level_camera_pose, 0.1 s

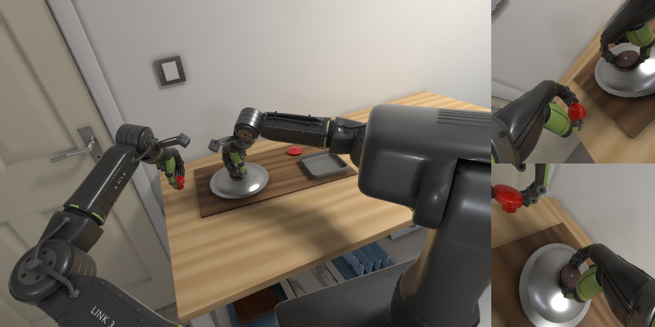R -97 479 694, 2 100 1, -56 0 83, 49, tips 15 15 124, 24 77 126, 6 80 125, -10 40 62, -21 40 56. L -267 439 628, 0 100 0, -2 0 -100, 32, tips 14 -22 124, 24 -69 125, 6 -69 125, -10 -43 56, -22 -42 51. Base. Camera 531, -8 55 83, 99 14 0
R476620424502600501444500583049t500500500i500500500m500500500r500500500l500500500 L433610407500600500498500400032t500500500i500500500m500500500r500500500l500500500 B500500500

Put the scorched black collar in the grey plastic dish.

R476617424502600501444500583034t501517498i499489499m500492498r500500497l501500499 L433610407500600500498500400017t502482496i499509498m500507498r500501501
